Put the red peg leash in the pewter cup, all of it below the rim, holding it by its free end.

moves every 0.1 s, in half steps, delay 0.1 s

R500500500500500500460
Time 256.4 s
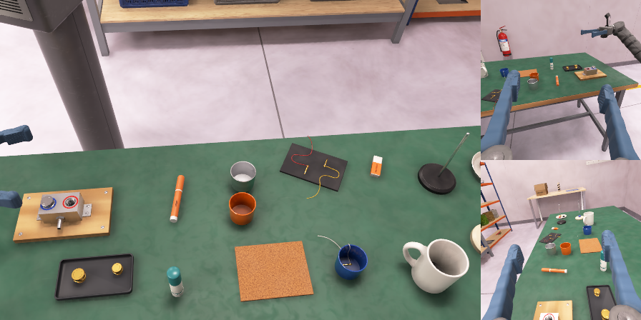C552 R418640351598507519520499402124e326680403 L480641503487507401403519514124e432688602

R509500505500500500460
R522500511503498499460
R542500523505496499500
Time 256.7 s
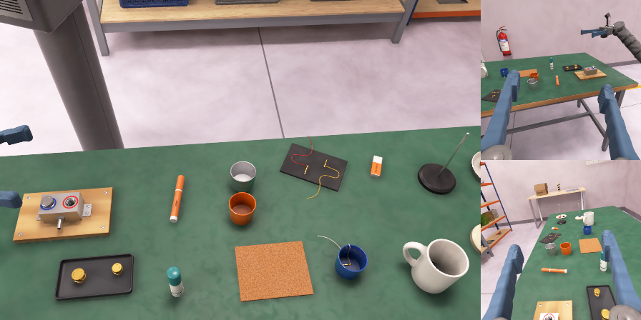C552 R418640351598507519520499402124e326680403 L480641503487507401403519514124e432688602

R562500533505492499500
R583500545507488500460
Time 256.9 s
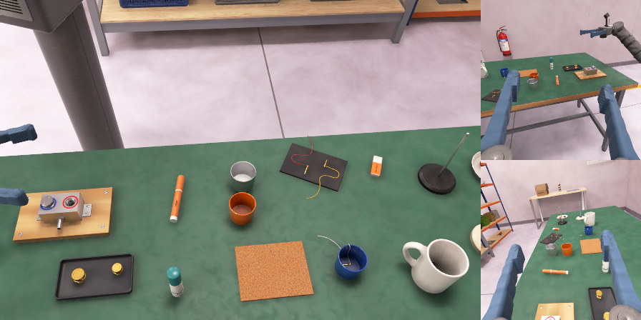C552 R421640352598506520520500402113e327681403 L480641503487507401403519514124e432688602

R602500555506486501460
R618500564505482503460
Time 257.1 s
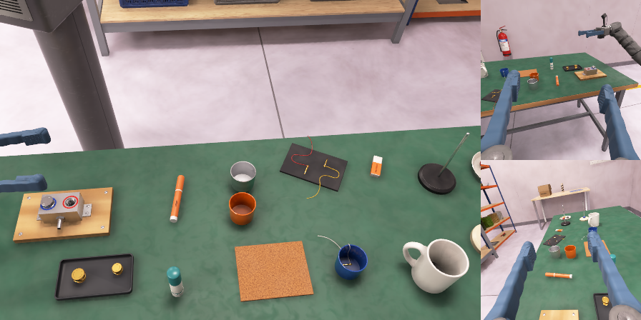C552 R426640355597506523523502403084e330682402 L480641503487507401403519514124e432688602

R632502572502478504460e569506460
R638504576500474504460
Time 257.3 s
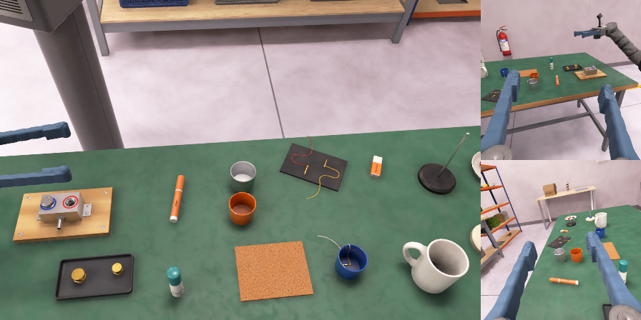C552 R435640360596506528527503404071e334683400 L480641503487507401403519514124e432688602

R644506579496470507477
R645508580490468508500
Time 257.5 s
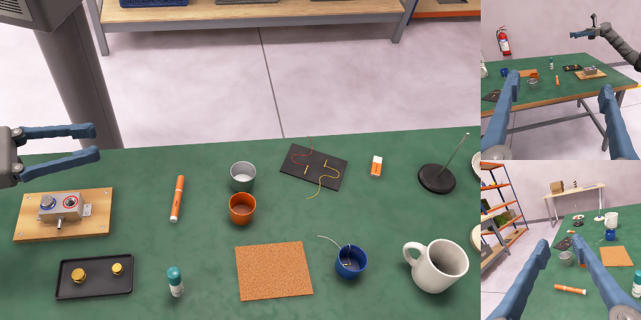C552 R443640364594507532532504405036e340683396 L480641503487507401403519514124e432688602

R643512581485466510500
R644516579480466509500e601458421
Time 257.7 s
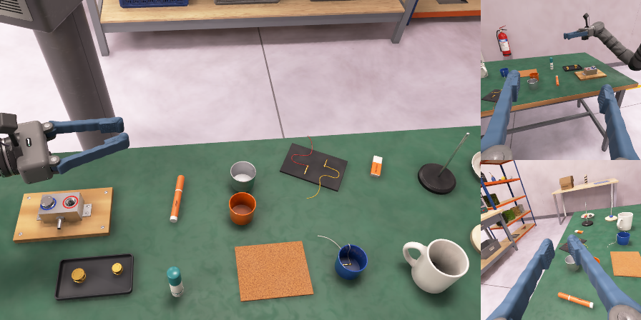C552 R457641372590509542542503409022e346681390 L480641503487507401403519514124e432688602

R641518580476464509500e613448421
R642522578469464509500e624440425
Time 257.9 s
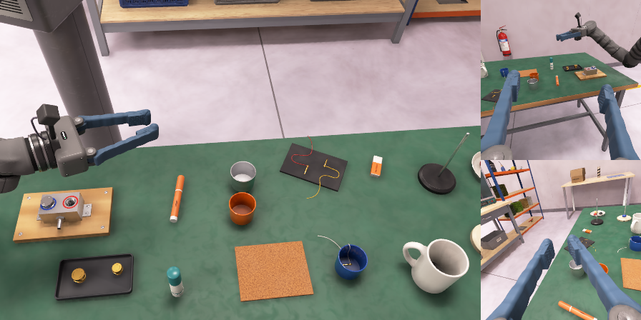C552 R469642379585514550551500414022e354678384 L480641503487507401403519514124e432688602

R642526578462462510500e633430431
R641532576457462509500e643424441
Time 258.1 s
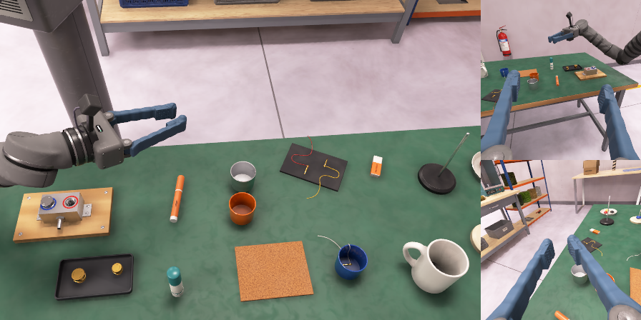C552 R480643385580519558559496420022e363674378 L480641503487507401403519514124e432688602

R641538573451462508500e652422456
R637546571446464507500e657422476
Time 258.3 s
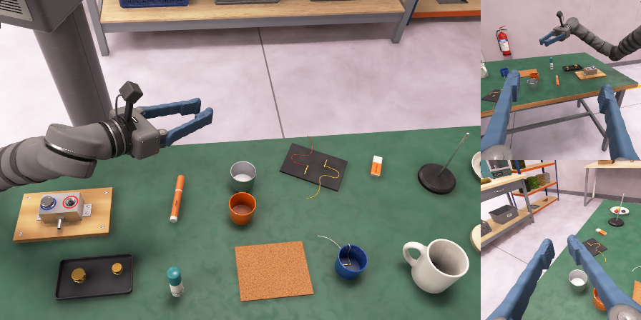C552 R491646391572528563568489427022e375668372 L480641503487507401403519514124e432688602

R635552570441464504500e662424495
R634560569435464503500
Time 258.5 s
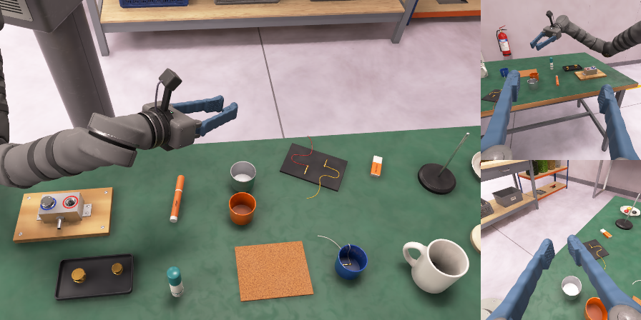C552 R499648396567535566574483434022e387662370 L480641503487507401403519514124e432688602

R633568566431466503500
R628578563426466502500
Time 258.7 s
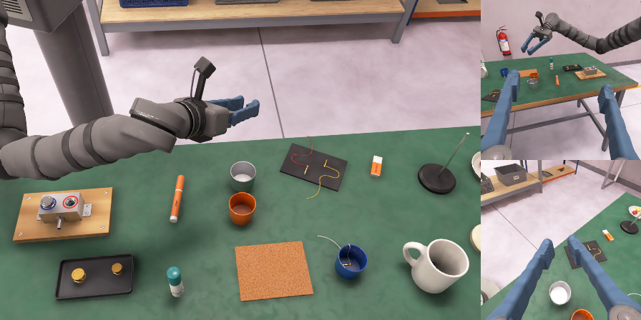C552 R513653402558549566581473448022e400657370 L480641503487507401403519514124e432688602

R623588560423468500500
R617600554418470500500
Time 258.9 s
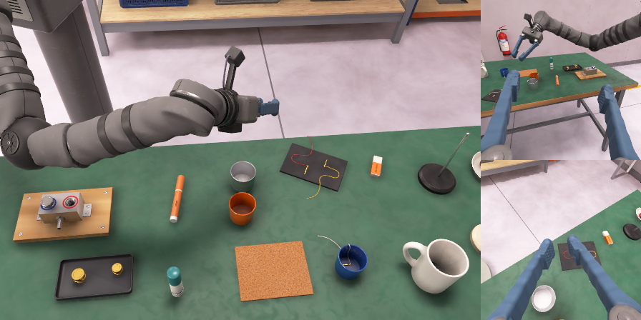C552 R523659408551561560586465462022e412651372 L480641503487507401403519514124e432688602

R608612549415472498500
R596618542418474497500e601472580
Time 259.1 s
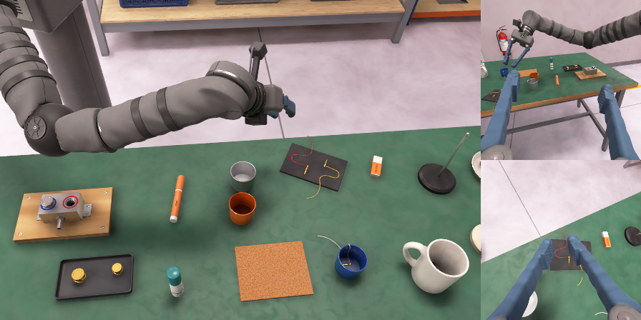C552 R532667412546572551589459478022e423645377 L480641503487507401403519514124e432688602

R580618534428478496500e581492579
R563610527446486496500
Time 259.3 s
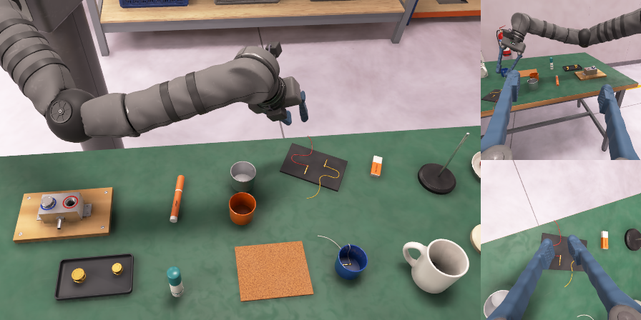C552 R539674415544580541589456490022e431642383 L480641503487507401403519514124e432688602

R546596521467492497500
R533578515
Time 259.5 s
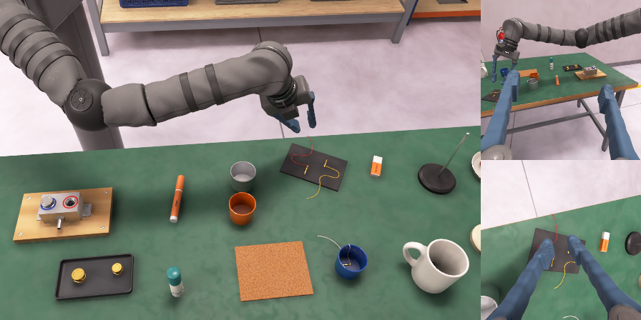C552 R545683418542586528589455504022e437642389 L480641503487507401403519514124e432688602

R520560510
R512540507
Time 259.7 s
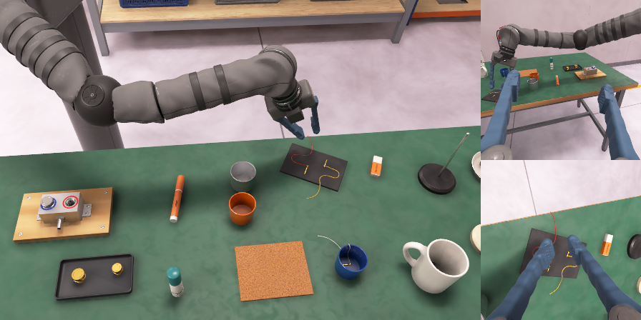C552 R548690419543588521589455510022e439644393 L480641503487507401403519514124e432688602

hold
hold
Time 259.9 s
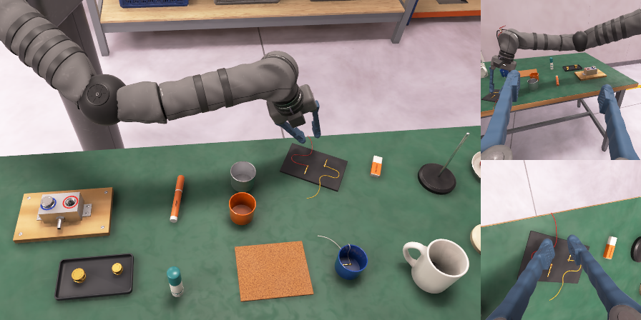C552 R550695420543588520588455511022e440645395 L480641503487507401403519514124e432688602

hold
hold
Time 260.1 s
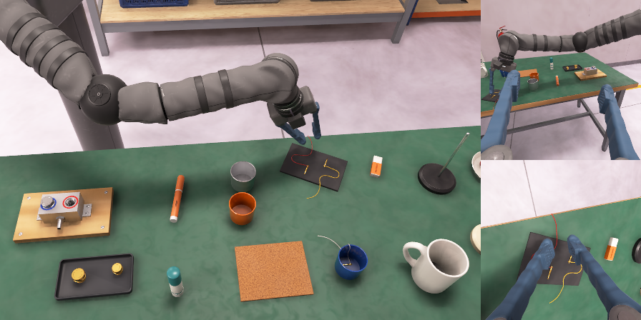C552 R550696420543588520588455511022e440645395 L480641503487507401403519514124e432688602

R502502501
R509506508
R517512518
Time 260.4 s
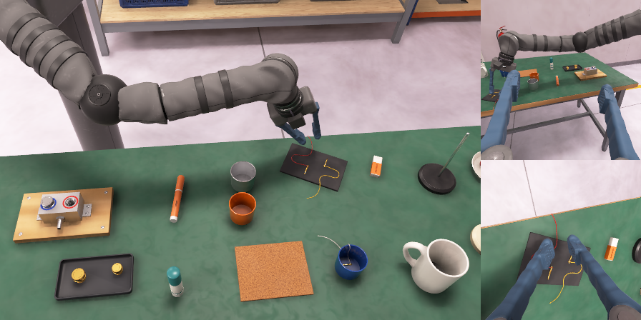C552 R551697420543588520588454511022e440645395 L480641503487507401403519514124e432688602

R526518527
R532524533
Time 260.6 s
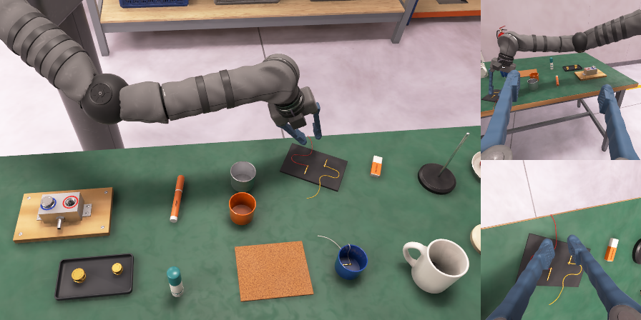C552 R551697421543588520588455511022e441645396 L480641503487507401403519514124e432688602

R533532534
R532536533
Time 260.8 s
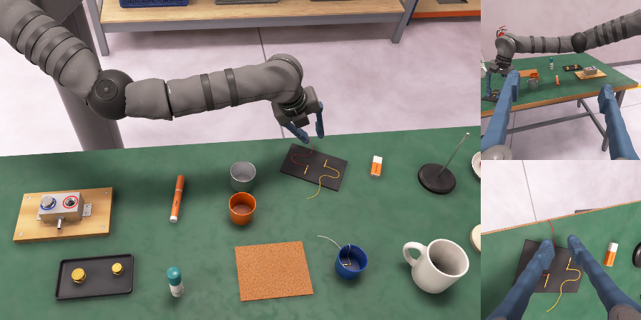C552 R554699424543588520588455511022e443645400 L480641503487507401403519514124e432688602

R525538529
R518536520
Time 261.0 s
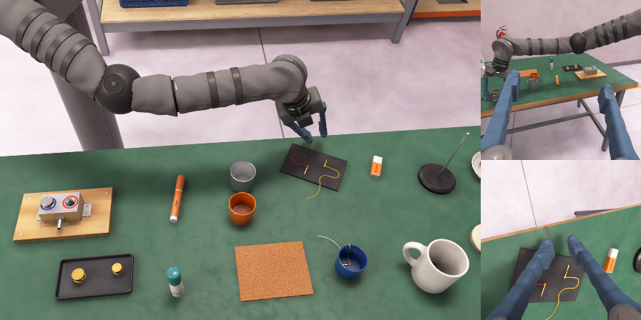C552 R557702426543588520588455511022e446645404 L480641503487507401403519514124e432688602

R512530512
R506524506
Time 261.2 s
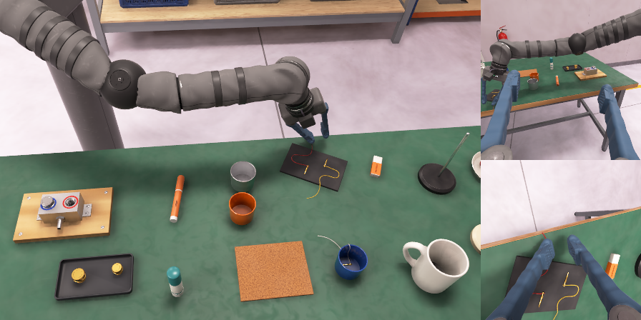C552 R558704428543588520588455511022e447645407 L480641503487507401403519514124e432688602

R503516502
hold
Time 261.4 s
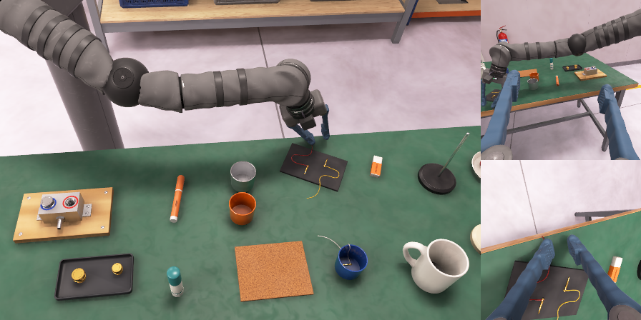C552 R559707429543588520588455511022e448646409 L480641503487507401403519514124e432688602

hold
R499506502499500502500
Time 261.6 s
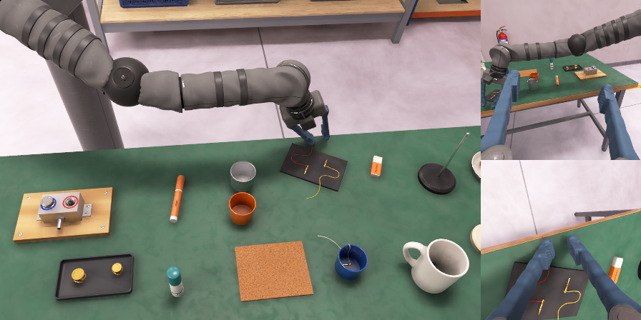C552 R559707429543588519588454511022e448646409 L480641503487507401403519514124e432688602

hold
hold
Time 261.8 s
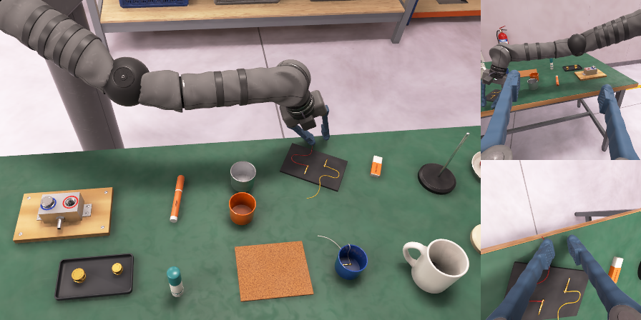C552 R559707429543588519588455511022e448646409 L480641503487507401403519514124e432688602

hold
R499502502
R501500503
R499500506
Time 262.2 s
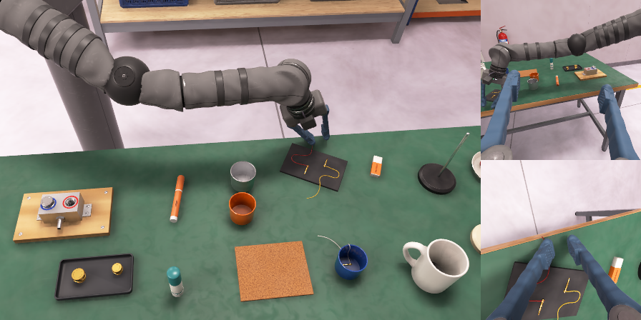C552 R559707429542589519589455511022e448646409 L480641503487507401403519514124e432688602

R499500513
R497500521
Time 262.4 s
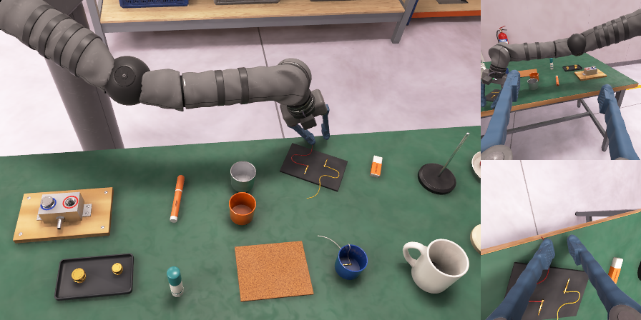C552 R559707430542589519589455511022e448645409 L480641503487507401403519514124e432688602

R496500526
R496500526
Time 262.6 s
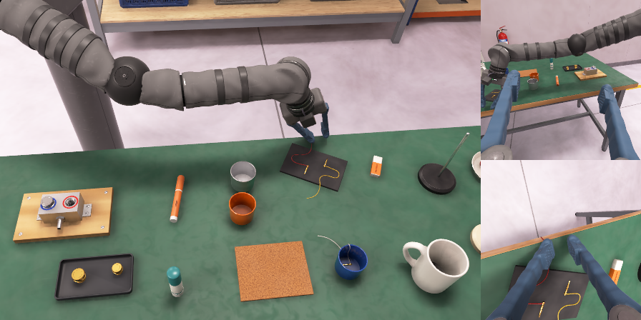C552 R559707431542589519589455511022e448646409 L480641503487507401403519514124e432688602

R497500521
R498496515
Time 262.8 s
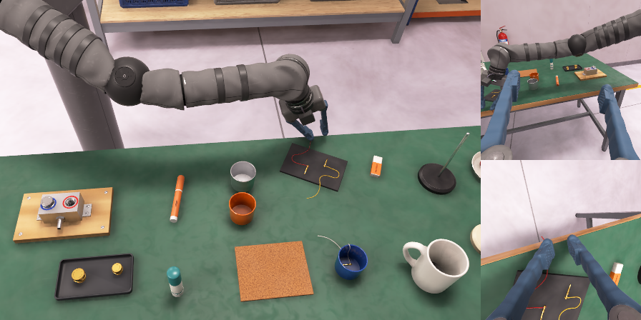C552 R558707433542589519589455511022e448646410 L480641503487507401403519514124e432688602

R498490511498502499500
R493480508491506499500
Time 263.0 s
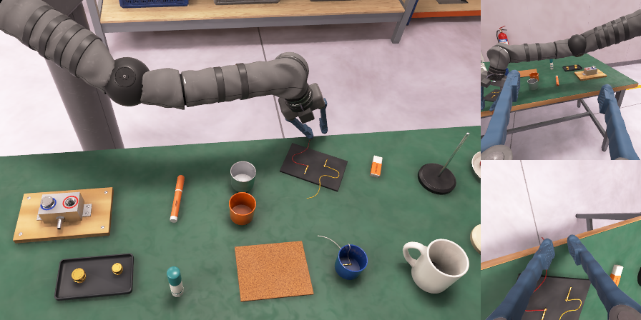C552 R558707435542589519589455511022e448646410 L480641503487507401403519514124e432688602

R486472508481510500500
R473478514472514500500e498478476
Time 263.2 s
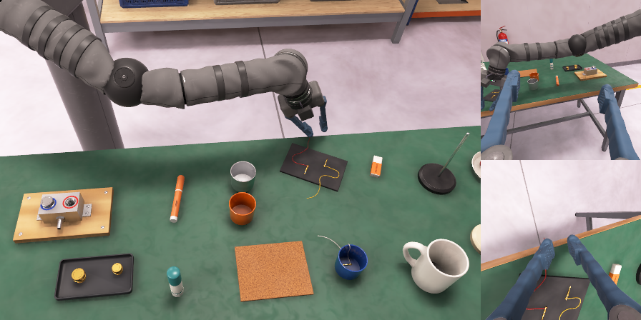C552 R558705435543589516589455511022e448646409 L480641503487507401403519514124e432688602

R463490519467516501500e502472478
R461506518469514500500e503474483
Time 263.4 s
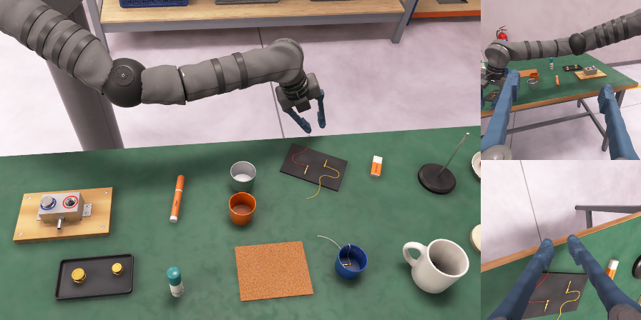C552 R556703436543590508589456511022e448645408 L480641503487507401403519514124e432688602

R466512517477512500500e504480493
R479512511
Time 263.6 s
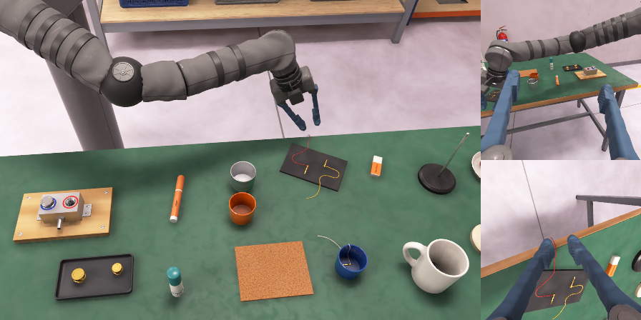C552 R553704438544590498590457511022e448643406 L480641503487507401403519514124e432688602

hold
hold
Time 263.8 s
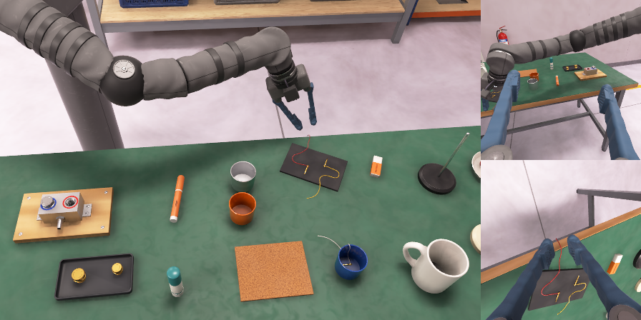C552 R551704439544590494590457511022e448642405 L480641503487507401403519514124e432688602

hold
hold
hold
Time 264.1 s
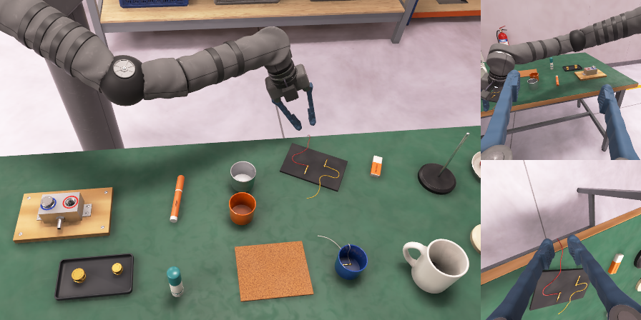C552 R551705439544590493590457511022e448642405 L480641503487507401403519514124e432688602

R503512499497500501500e507494509
R507524500493502500500e511488516
R513538498490502501500e517486526
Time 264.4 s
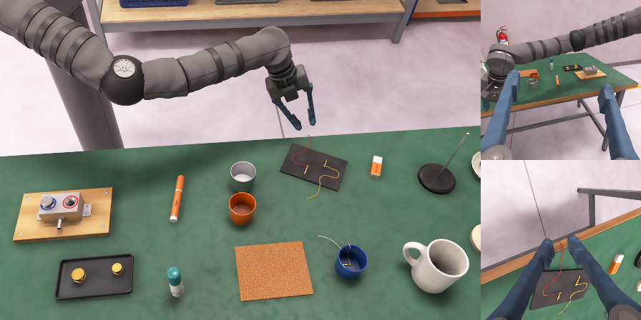C552 R551705439543590493590457511022e448642405 L480641503487507401403519514124e432688602

R516540496488504500500e520486533
R515538495490504501500e518488532
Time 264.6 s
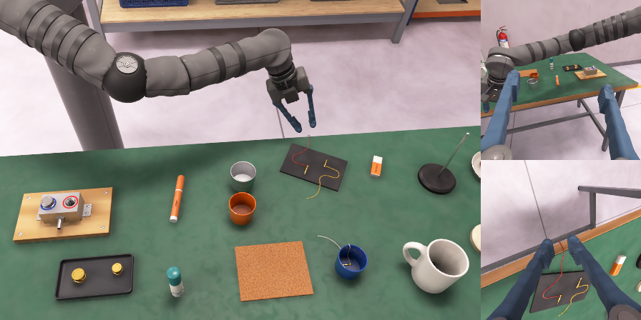C552 R552708439543590491590458511022e449641407 L480641503487507401403519514124e432688602

R513530494e516490528
R509518496496502500500e512490519
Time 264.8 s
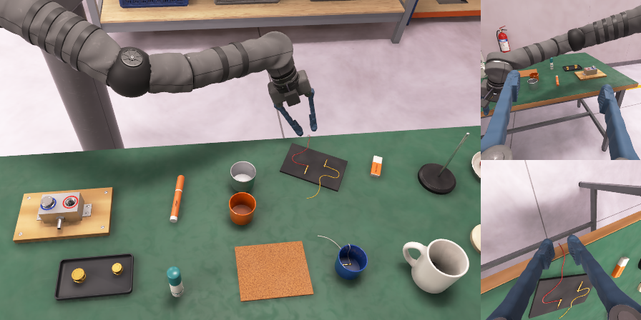C552 R553711438543590488590459511022e451640410 L480641503487507401403519514124e432688602

R507510497e507490511
hold
